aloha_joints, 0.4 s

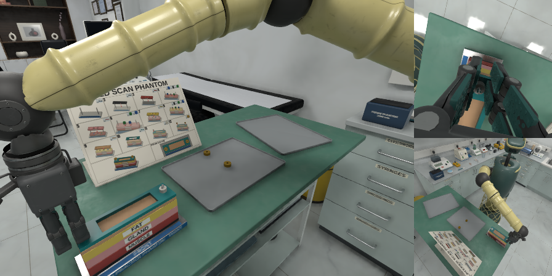R joints 116 -9 60 71 -53 -70 -9, 753 295 120, 1 0 -100, 97 -25 1, 16. Torso joints 626. Camera 404 385 431, 48 -75 -44, -85 -53 -2
[2.016, -0.155, 1.041, 1.238, -0.926, -1.218, -0.166, 0.14, 0.626]

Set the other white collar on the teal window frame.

[2.016, -0.155, 1.041, 1.238, -0.927, -1.218, -0.166, 0.28, 0.626]
